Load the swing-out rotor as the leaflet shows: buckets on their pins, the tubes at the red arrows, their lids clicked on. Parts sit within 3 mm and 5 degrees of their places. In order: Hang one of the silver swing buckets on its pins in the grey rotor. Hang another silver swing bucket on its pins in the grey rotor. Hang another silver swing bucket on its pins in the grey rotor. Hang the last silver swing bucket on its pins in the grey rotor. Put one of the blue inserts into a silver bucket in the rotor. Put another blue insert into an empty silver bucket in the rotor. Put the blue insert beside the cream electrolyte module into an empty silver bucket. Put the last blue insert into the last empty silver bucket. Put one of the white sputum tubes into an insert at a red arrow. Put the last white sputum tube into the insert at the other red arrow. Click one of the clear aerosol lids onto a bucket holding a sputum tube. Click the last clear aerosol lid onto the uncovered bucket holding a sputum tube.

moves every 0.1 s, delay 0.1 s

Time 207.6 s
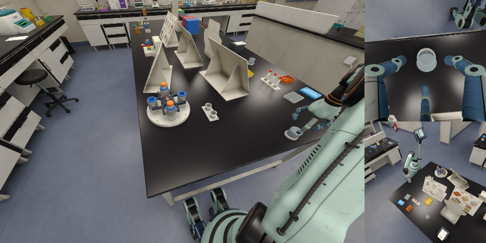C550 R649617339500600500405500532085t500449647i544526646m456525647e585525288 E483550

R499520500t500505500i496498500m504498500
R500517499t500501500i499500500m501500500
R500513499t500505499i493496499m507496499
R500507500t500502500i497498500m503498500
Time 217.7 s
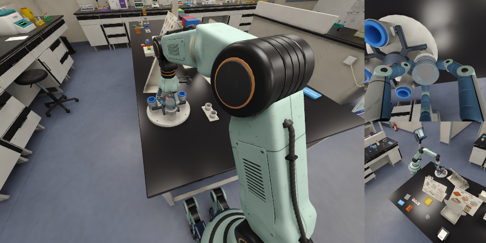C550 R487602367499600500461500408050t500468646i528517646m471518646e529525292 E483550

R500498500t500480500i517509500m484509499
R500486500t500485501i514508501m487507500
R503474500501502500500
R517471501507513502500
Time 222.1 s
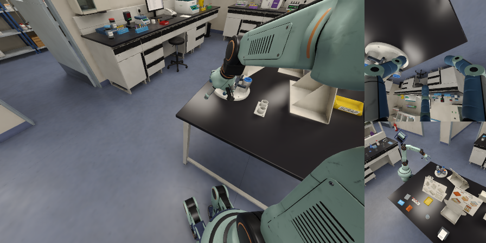C550 R541588372495586550404482522087t500449647i545526647m456526646e547508259 E483550

B498499503
B497499501
B493498503
B489496505
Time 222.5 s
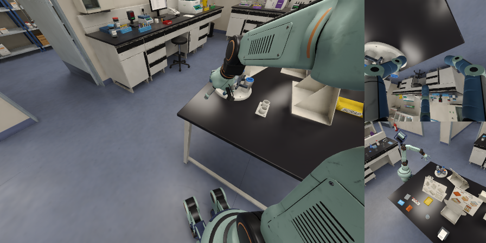C550 R541588372495587550404482522087t500449647i545526647m456526646e548507258 E483550

B486495507
B483494509
B479492511
B476491512
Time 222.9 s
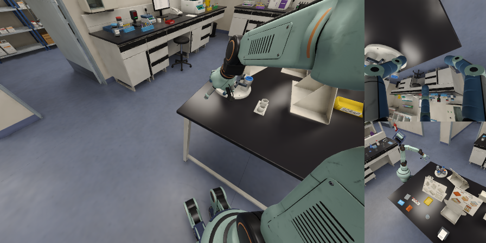C550 R541588372495587550404482522087t500449647i545526647m456526646e547507259 E483550

B473490514
B470489515
B467488516
B464486518
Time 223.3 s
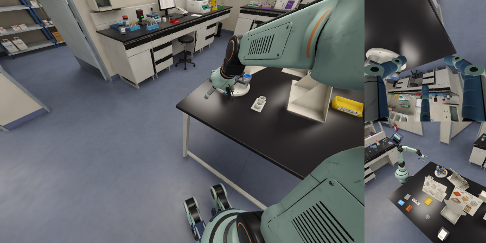C550 R541588372495587550404482522087t500449647i545526647m456526646e547507260 E483550

B461485520
B459484521
B456483522
B454482524
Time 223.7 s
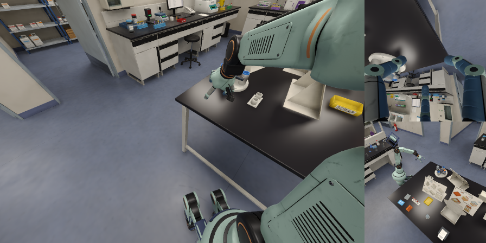C550 R541588372495587550404482522087t500449647i545526647m456526646e546507260 E483550

B451481525
B449481526
B446479527
B444478529
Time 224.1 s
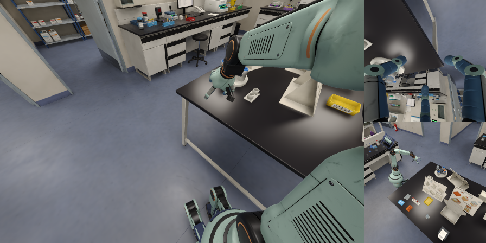C550 R541588372495587550404482522087t500449647i545526647m456526646e546507261 E483550

B443478529
B440477531
B438476531
B436475532
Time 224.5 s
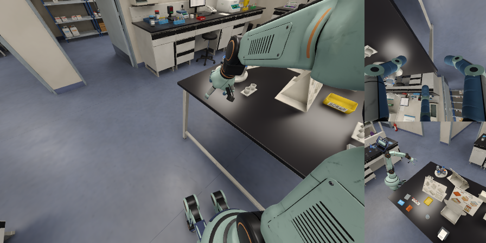C550 R541588372495587550404482522087t500449647i545526647m456526646e546507261 E483550

B436475533
B436475533
B434474534
B432473535
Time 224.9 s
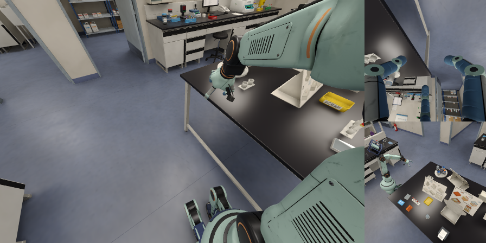C550 R541588372495587550404482522087t500449647i545526647m456526646e546507261 E483550

B431473535
B432473534
B431473535
B431473535
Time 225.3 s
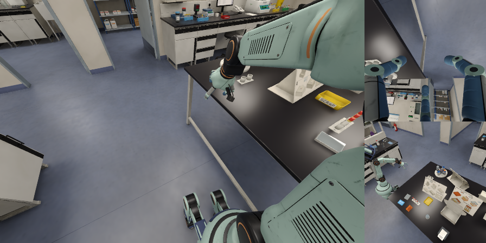C550 R541587372495587550404482522087t500449647i545526647m456526646e546507262 E483550

B429472536
B431473535
B430472536
B432473535
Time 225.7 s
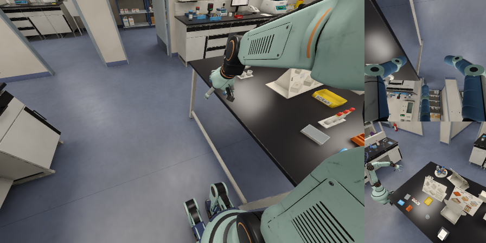C550 R541587372495587550404482522087t500449647i545526647m456526646e546507262 E483550

B431473535
B431473535
B432473535
B434474534
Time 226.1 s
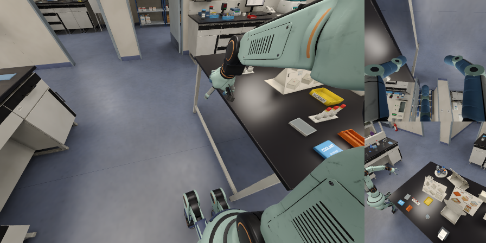C550 R541587372495587550404482522087t500449647i545526647m456526646e546507262 E483550

B436475533
B436475533
B438476531
B439476530
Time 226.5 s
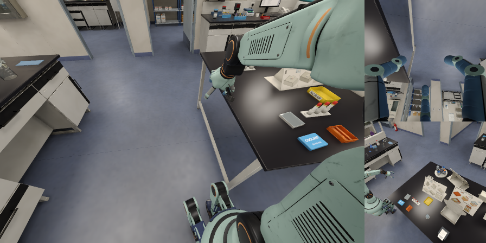C550 R541587372495586550404482522087t500449647i545526647m456526646e546507262 E483550

B441477530
B443478529
B445479528
B447479527
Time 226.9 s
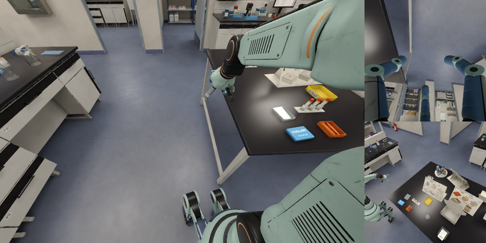C550 R541588372495587550404482522087t500449647i545526647m456526646e546507261 E483550

B450480526
B452482525
B453483524
B457484522
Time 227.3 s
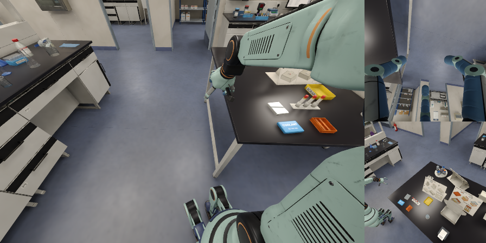C550 R541588372495587550404482522087t500449647i545526647m456526646e546507260 E483550

B460484520
B462485519
B465487517
B468488516
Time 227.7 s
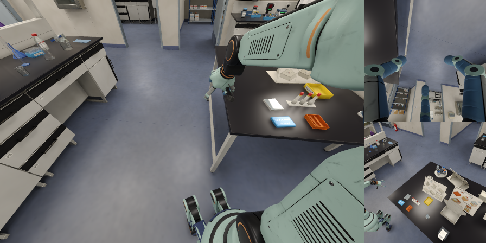C550 R541588372495587550404482522087t500449647i545526647m456526646e546507260 E483550

B471489515
B474491513
B477492512
B481493510
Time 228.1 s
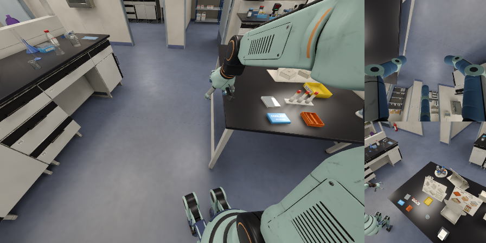C550 R541588372495587550404482522087t500449647i545526647m456526646e547507259 E483550

B484494508
B487495506
B491497505
B494498503
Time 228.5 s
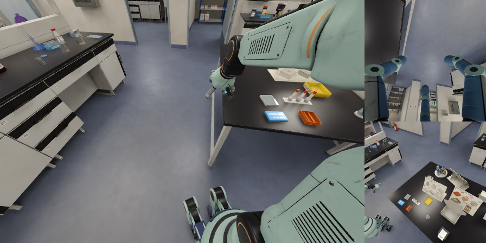C550 R541587372495586550404482522087t500449647i545526647m456526646e547507259 E483550

hold
hold
hold
hold
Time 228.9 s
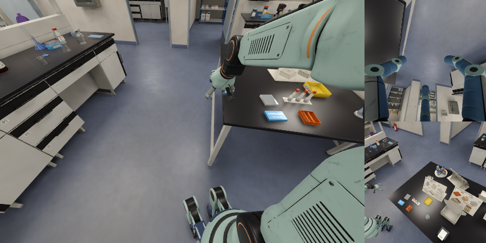C550 R541588372495587550404482522087t500449647i545526647m456526646e548507258 E483550

hold
hold
B502497498
B504493494
B507489491
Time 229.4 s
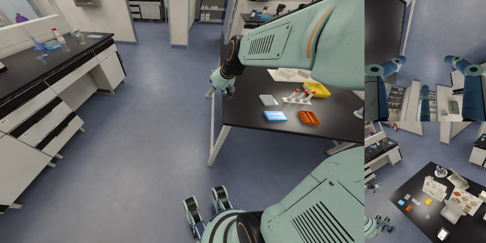C550 R541587372495586550404482522087t500449647i545526647m456526646e548507258 E483550

B509486488
B511482486
B513479483
B515476480
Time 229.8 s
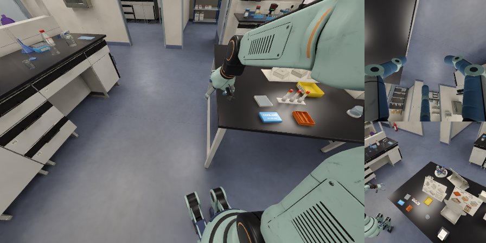C550 R541587372495586550404482522087t500449647i545526647m456526646e547507257 E483550

B517473477
B519470476
B520468474
B520466472
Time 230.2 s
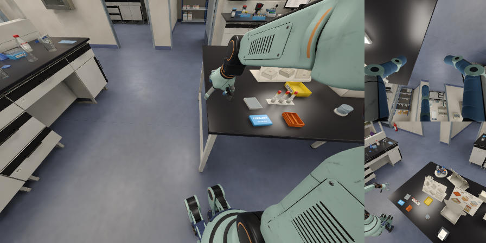C550 R541588372495587550404481522087t500449647i545526647m456526646e546507257 E483550

B521464471
B522463470
B523462469
B524461468
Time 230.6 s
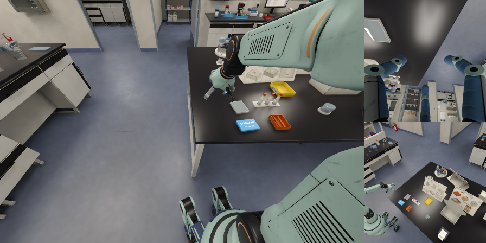C550 R541587372495587550404481522087t500449647i545526647m456526646e546507256 E483550

B524461469
B523462469
B522463469
B522463470
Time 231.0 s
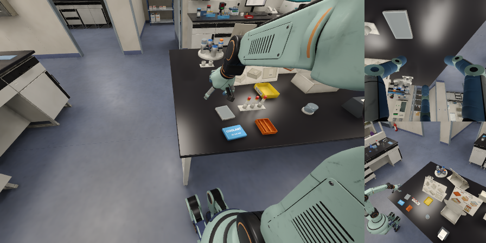C550 R541588372495587550404481522087t500449647i545526647m456526646e546507256 E483550

B522465471
B520467473
B519470475
B517472477
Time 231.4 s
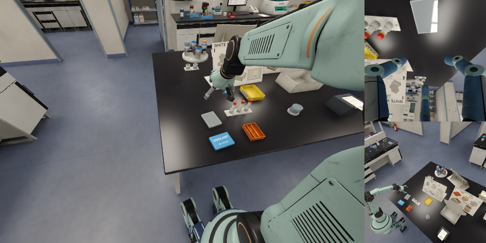C550 R541588372495587550404481522087t500449647i545526647m456526646e547507257 E483550

B516474479
B514477482
B512481484
B510485487
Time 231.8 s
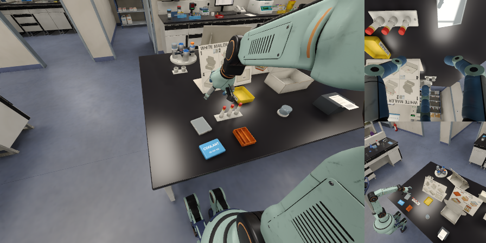C550 R541588372495587550404481522087t500449647i545526647m456526646e547507257 E483550

B507489490
B505492493
B503495496
hold
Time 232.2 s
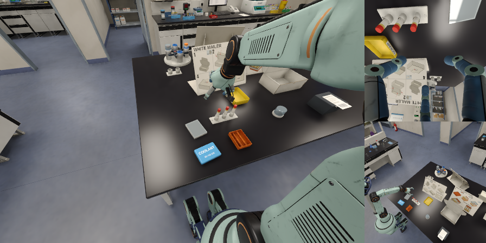C550 R541588372495587550404481522087t500449647i545526647m456526646e547507258 E483550

hold
hold
hold
hold
R512501501499502501500
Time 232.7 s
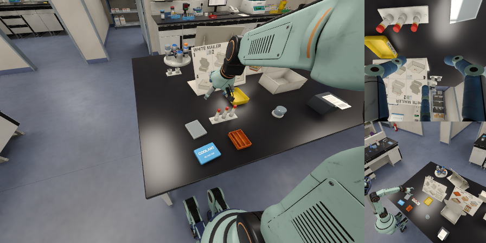C550 R541588372495587550404482522087t500449647i545526647m456526646e548507258 E483550

R527503501498505502500
R543505502497510504500
R554507503496515505500
R561507504498519504500
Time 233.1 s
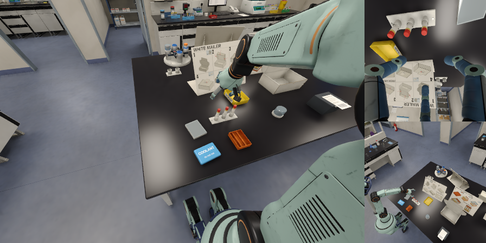C550 R552589373496588548407479530087t500449647i545526647m456526646e548508260 E483550

R562507504500522503500
R564508503503525503500
R564509502505526502500
R564508502505527503500
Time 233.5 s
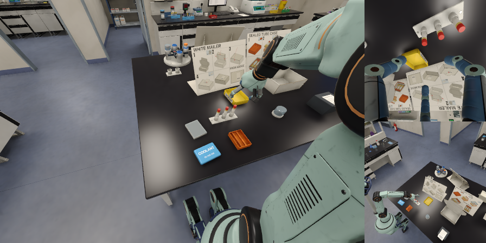C550 R580592374505588548423473558087t500449647i545526647m456526646e550509266 E483550

R563508503503527506500
R563508504499527508500
R563508505495526510500
R563508505490524513500
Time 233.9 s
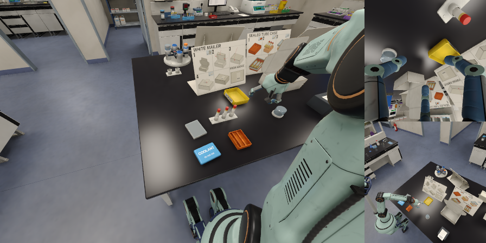C550 R612596375516588544460465585087t500449647i545526647m456526646e561514280 E483550

R558510505485522514500
R553513506483520512500
R546517505483516510500
R537523504485513508500
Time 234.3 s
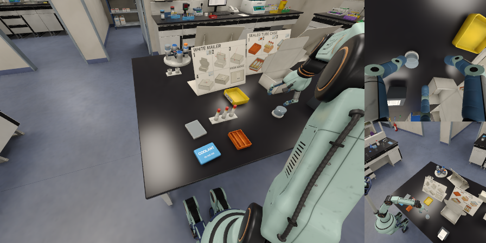C550 R634600376509597522492478597087t500449647i545526647m455526646e577526294 E483550

R531529503487512506500
R520530502491509504500
R509526502495506502500
R501514501
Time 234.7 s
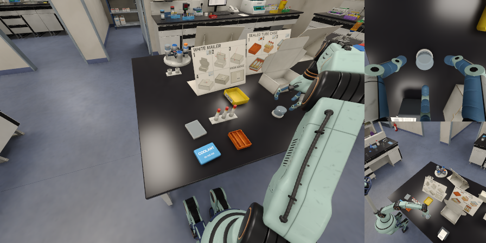C550 R647612377500600502511498599087t500449647i545526647m455526646e593547307 E483550

hold
R500500500500500500500
hold
hold
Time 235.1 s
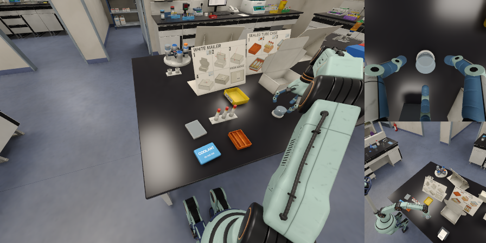C550 R648615377500600500514500599087t500449647i545526647m455526646e595549308 E483550

R503508502t500505500i496497500m504497500
R505516504
R504521503t500505500m504497500
R501521501t500505500i496498500m504498500
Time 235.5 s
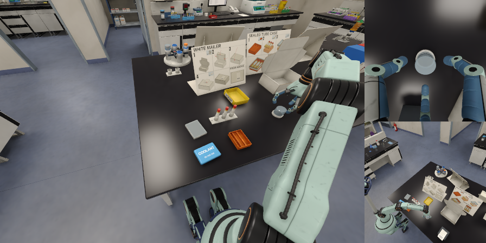C550 R649619378500600500514500599081t500452647i542524647m458524646e596552309 E483550

R499517500500500499500i496498500m504498500
R499513500t500504499i494497499m506497499
R500507500t500513497i483490496m517490496
Rt500505499i494497499m506497499
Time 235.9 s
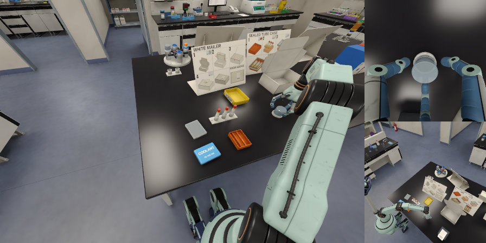C550 R649626378500600500514500599070t500457647i538522647m462522646e596553310 E483550

Rt500497501i503502501m497502501
Rm491505502
hold
Rt500505500i496498500m503498500
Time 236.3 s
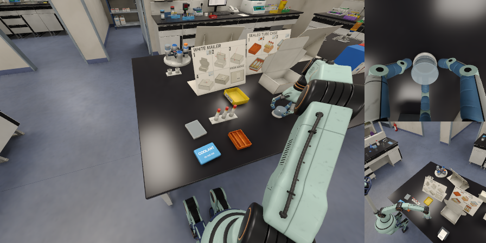C550 R649627378500600500514500599064t500459646i535520646m466520646e596553310 E483550

Rt500505500i496497500m504498500
Rt500505500i496497500
Rt500505500i496497500m504498500
Rt500505500i495498500m504498500
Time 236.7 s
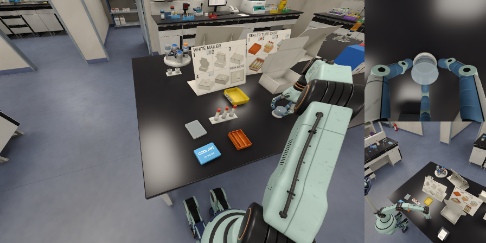C550 R649627378500600500514500599059t500463647i532518647m467519646e596553310 E483550

Rt500505500i495498500m504498500
Rt500505500i495498500m504498500
Rt500501500i499499500m500499500
Rt500512496i484490494m515491495
Rt500524490i470482484m529483486
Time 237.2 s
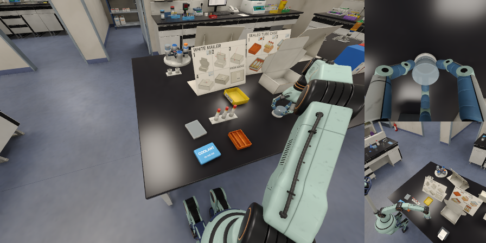C550 R649627378500600500514500599051t500467647i529517647m470517647e596553310 E483550

R500499500t500532484i462477474m538478476
R500493500i463478475
R500485500
R500483500m537480477
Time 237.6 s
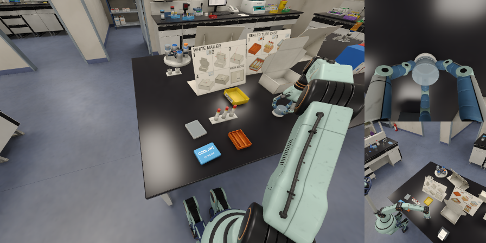C550 R649625378501600500514500599046t500470646i526517646m472516646e596553310 E483550

R500485500i464477476
R500491500
hold
hold
